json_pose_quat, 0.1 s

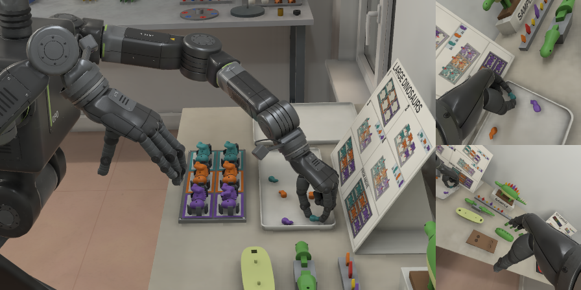R 357 -398 333, 0 0 -100, 100 0 0, 96, tips 15 -12 123, 21 106 124, 4 106 125, -13 107 122, -28 104 102. L 632 -27 19, 0 0 -100, -87 49 0, 9, tips 15 -30 124, 15 -63 125, 7 -44 71, -10 -41 63, -21 -39 57. Base. Camera 599 -1266 827, -12 88 -46, 99 12 -4
{"right": {"position": [0.357, -0.398, 0.333], "rotation": [0.002, -0.707, -0.707, 0.000], "gripper": 0.096, "thumb": [0.015, -0.012, 0.123], "index": [0.021, 0.106, 0.124], "middle": [0.004, 0.106, 0.125], "ring": [-0.013, 0.107, 0.122], "little": [-0.028, 0.104, 0.102]}, "left": {"position": [0.632, -0.027, 0.019], "rotation": [0.002, -0.503, 0.864, 0.000], "gripper": 0.009, "thumb": [0.015, -0.030, 0.124], "index": [0.015, -0.063, 0.125], "middle": [0.007, -0.044, 0.071], "ring": [-0.010, -0.041, 0.063], "little": [-0.021, -0.039, 0.057]}, "base": [0.000, 0.000, 0.000]}

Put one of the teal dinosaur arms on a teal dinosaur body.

{"right": {"rotation": [0.002, -0.707, -0.707, -0.001]}, "left": {"position": [0.632, -0.027, 0.021], "rotation": [0.002, -0.503, 0.864, -0.001], "gripper": 0.000, "thumb": [0.015, -0.034, 0.123], "index": [0.015, -0.059, 0.124]}}
